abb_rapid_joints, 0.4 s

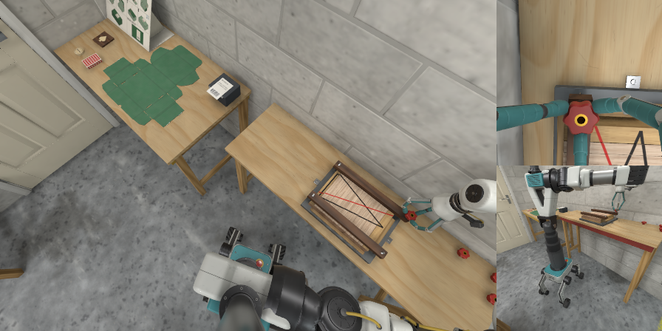R joints 76 88 -63 96 -90 98 59, 438 -506 925, 0 0 -100, -63 78 0, 29, tips 0 -19 198, 18 11 199, -19 13 199. Torso joints 286. Base. Head 20 69. Camera 106 8 1785, 34 13 -93, 34 -94 -1
MoveAbsJ [76.0,87.8,-63.3,96.3,-90.0,97.7,59.1], vmax, fine, tool0;
g_MoveTo 29.4;
Set_thumb [0.0,-19.0,197.9];
Set_index [18.2,11.2,198.5];
Set_middle [-19.1,12.7,198.8];
Set_torso [285.7];
Set_base [0.0,0.0,0.0];
Set_head [19.6,68.6];

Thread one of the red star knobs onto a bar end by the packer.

MoveAbsJ [73.9,88.3,-61.4,97.1,-90.0,97.3,121.2], vmax, fine, tool0;
g_MoveTo 52.0;
Set_thumb [0.0,17.5,183.0];
Set_index [-37.7,-12.1,166.5];
Set_middle [35.8,-18.6,164.8];
Set_base [-0.1,0.0,0.0];
